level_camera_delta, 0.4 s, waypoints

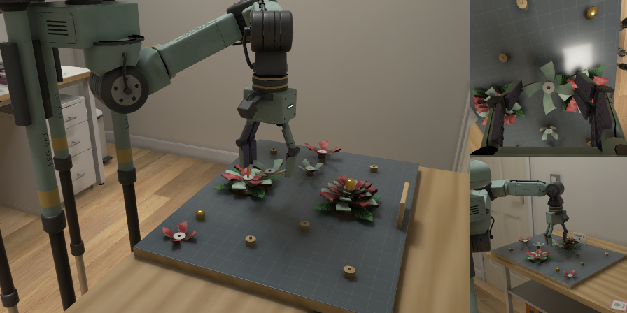R 63 337 766, 1 100 -1, -80 1 59, 82. Base. Camera 449, 0 39 92, 100 0 0

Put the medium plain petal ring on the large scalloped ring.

R465504574501488501499 B500500500
